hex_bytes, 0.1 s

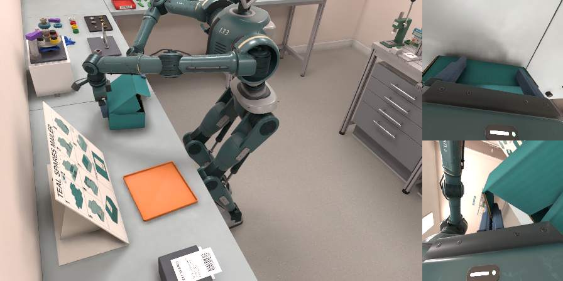R -231 779 1321, 32 0 -95, -46 88 -15, 3. L -379 858 1217, 3 98 18, -31 -16 94, 110. Base. Camera 915, 5 64 77, 100 -8 0

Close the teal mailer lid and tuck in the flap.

8018108057FA7FF8DBD847F37F27FE8017FE80E000800800800
